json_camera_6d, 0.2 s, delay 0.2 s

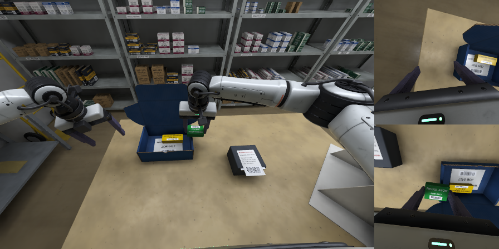R 39 25 573, 1 54 84, -100 -4 4, 74. L -337 55 530, 4 53 85, 92 -35 17, 112. Base. Camera 558, 0 -70 -72
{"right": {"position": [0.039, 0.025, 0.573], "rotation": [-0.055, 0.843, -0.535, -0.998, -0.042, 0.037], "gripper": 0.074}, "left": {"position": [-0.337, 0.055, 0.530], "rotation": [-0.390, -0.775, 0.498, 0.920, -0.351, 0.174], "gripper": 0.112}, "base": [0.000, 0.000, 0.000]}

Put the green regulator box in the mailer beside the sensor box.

{"right": {"position": [-0.063, 0.044, 0.557], "rotation": [0.031, 0.847, -0.531, -0.999, 0.021, -0.026], "gripper": 0.069}, "left": {"position": [-0.337, 0.055, 0.530], "rotation": [-0.390, -0.775, 0.498, 0.920, -0.352, 0.172], "gripper": 0.112}, "base": [0.000, 0.000, 0.000]}
